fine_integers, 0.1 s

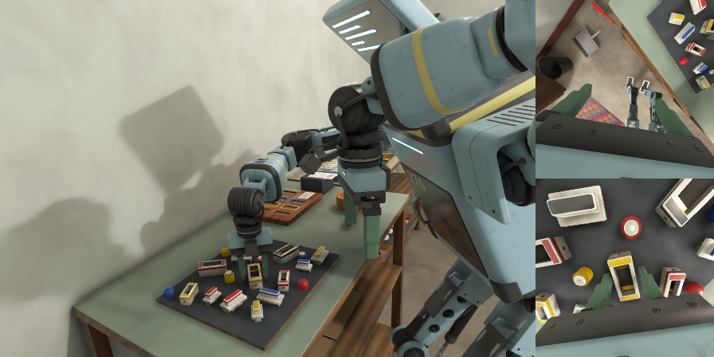R 553 -14 28, 0 0 -100, -100 -9 0, 46. L 345 259 267, 0 0 -100, 0 -100 0, 110. Base. Camera 488 774 539, 1 -95 -30, -100 2 -9
55260,-1356,2798,23135,-21242,-67,4645,34523,25943,26744,31404,26,47,11000,0,0,0

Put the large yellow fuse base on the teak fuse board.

55258,-1366,2798,23190,-21292,-138,645,34523,25945,26739,31402,27,44,11000,-17,-12,-2
